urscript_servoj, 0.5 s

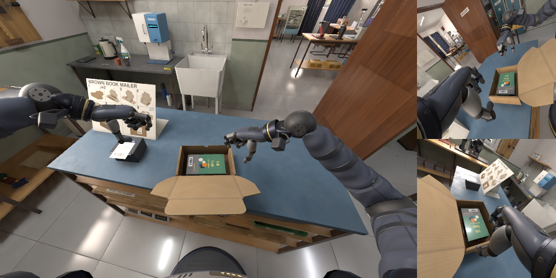R joints 43 47 -36 122 78 -71 8, 451 -100 185, -7 25 -97, 61 78 16, 42, tips 15 5 124, 16 79 110, 6 44 75, -10 40 66, -21 39 60. L joints 110 77 -104 112 -46 51 144, 456 223 269, -3 -34 -94, -48 83 -29, 32, tips 16 -14 110, 16 -79 110, 6 -44 75, -10 -40 66, -21 -39 60. Torso joints 726. Base. Head 0 46. Camera 131 0 588, 70 0 -72, 0 -100 0
servoj([0.7484, 0.8203, -0.6326, 2.1374, 1.3543, -1.2351, 0.1320]) # right
rq_move(144) # right
set_thumb([0.015, 0.005, 0.124]) # right
set_index([0.016, 0.079, 0.110]) # right
set_middle([0.006, 0.044, 0.075]) # right
set_ring([-0.010, 0.040, 0.066]) # right
set_little([-0.021, 0.039, 0.060]) # right
servoj([1.9148, 1.3464, -1.8226, 1.9604, -0.8005, 0.8889, 2.5106]) # left
rq_move(170) # left
set_thumb([0.016, -0.014, 0.110]) # left
set_index([0.016, -0.079, 0.110]) # left
set_middle([0.006, -0.044, 0.075]) # left
set_ring([-0.010, -0.040, 0.066]) # left
set_little([-0.021, -0.039, 0.060]) # left
set_torso([0.726])
set_base([0.000, 0.000, 0.0000])
set_head([-0.0008, 0.8001])

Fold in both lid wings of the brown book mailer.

servoj([0.5936, 0.8943, -0.5062, 2.0212, 1.8101, -1.2414, -0.3268]) # right
rq_move(170) # right
set_thumb([0.015, 0.014, 0.112]) # right
set_index([0.016, 0.077, 0.107]) # right
set_middle([0.006, 0.044, 0.074]) # right
set_ring([-0.010, 0.040, 0.065]) # right
set_little([-0.021, 0.039, 0.059]) # right
servoj([1.7268, 1.3076, -1.8359, 1.9462, -0.5753, 0.9386, 2.2309]) # left
rq_move(178) # left
set_thumb([0.015, -0.017, 0.109]) # left
set_index([0.016, -0.076, 0.108]) # left
set_middle([0.006, -0.044, 0.074]) # left
set_little([-0.021, -0.039, 0.059]) # left
set_base([0.000, 0.000, 0.0002])
